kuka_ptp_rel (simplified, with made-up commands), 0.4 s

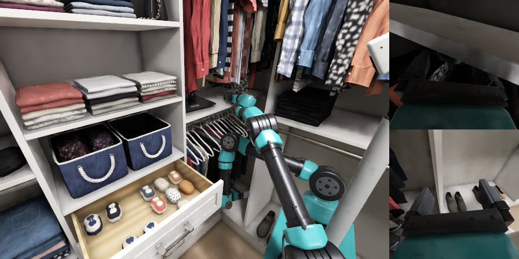R joints 0 80 114 -58 96 5, 404 -289 660, -48 -87 -7, -85 44 30, 94. L joints -51 70 53 -131 22 122, 644 -526 1220, 79 -60 -10, 60 80 0, 94. Camera 132 618 1572, 53 -72 -45, -80 -60 0

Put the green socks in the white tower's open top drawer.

R: GRIP(94.0)
L: PTP_REL {A1 0.19, A2 7.61, A3 -13.90, A4 8.70, A5 -3.60, A6 -9.68}
